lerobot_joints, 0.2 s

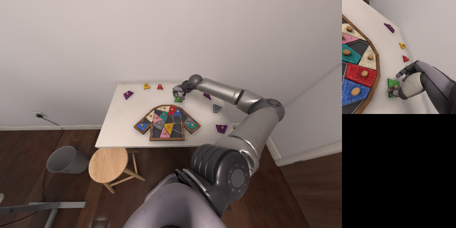R joints 127 97 44 106 -103 -46 11, 454 -393 68, 0 1 -100, 100 5 0, 18, tips 12 18 104, 12 61 106, 6 36 62, -8 34 55. Torso joints 720. Base. Head -40 55. Camera 105 -49 602, 43 -36 -82, -64 -77 0
{"j1.pos": 126.6, "j2.pos": 97.4, "j3.pos": 44.5, "j4.pos": 106.3, "j5.pos": -103.2, "j6.pos": -45.9, "j7.pos": 11.0, "grip.pos": 22, "thumb_x.pos": 12.4, "thumb_y.pos": 18.1, "thumb_z.pos": 104.5, "index_x.pos": 12.5, "index_y.pos": 61.0, "index_z.pos": 105.8, "middle_x.pos": 5.6, "middle_y.pos": 36.3, "middle_z.pos": 62.1, "ring_x.pos": -8.1, "ring_y.pos": 34.0, "ring_z.pos": 55.3, "t1.pos": 720.1, "forward.pos": 0.0, "left.pos": 0.0, "turn_left.pos": 0.0, "pan.pos": -40.1, "tilt.pos": 55.4}

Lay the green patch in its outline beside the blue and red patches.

{"j1.pos": 124.6, "j2.pos": 90.9, "j3.pos": 40.7, "j4.pos": 98.8, "j5.pos": -107.5, "j6.pos": -40.4, "j7.pos": 23.5, "grip.pos": 23, "thumb_x.pos": 12.3, "thumb_y.pos": 18.3, "thumb_z.pos": 104.5, "index_x.pos": 12.6, "index_y.pos": 60.5, "index_z.pos": 106.0, "middle_x.pos": 5.6, "middle_y.pos": 36.3, "middle_z.pos": 62.5, "ring_x.pos": -8.1, "ring_y.pos": 34.1, "ring_z.pos": 54.8, "t1.pos": 720.1, "forward.pos": -0.2, "left.pos": 0.1, "turn_left.pos": 0.0, "pan.pos": -39.9, "tilt.pos": 55.4}
